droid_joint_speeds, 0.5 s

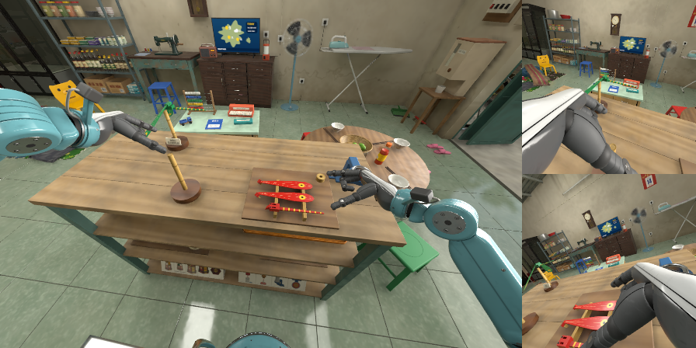R joints 22 39 -14 117 70 -48 50, 504 -132 131, 2 91 -42, 100 -2 1, 72, tips 15 -12 123, 16 105 124, 6 44 74. L joints 4 90 15 132 57 -58 110, 503 338 242, 47 -52 -71, -74 -68 1, 71, tips 15 12 123, 15 -105 124, 6 -43 74. Torso joints 269. Base. Head 9 44. Camera 165 13 487, 71 11 -70, 15 -99 0

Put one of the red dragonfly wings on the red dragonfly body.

[0.27, 0.19, -0.59, 0.01, -0.28, 0.22, 0.30, 0.25, 0.000, 0.000, 0.000, 0.000, 0.000, 0.000, 0.000, 0.000, 0.000, 0.00, 0.00, 0.00, 0.00, 0.00, 0.00, 0.00, 0.26, 0.000, 0.000, 0.000, 0.000, 0.000, 0.000, 0.000, 0.000, 0.000, 0.000, 0.000, 0.000, 0.000, 0.00, 0.00]
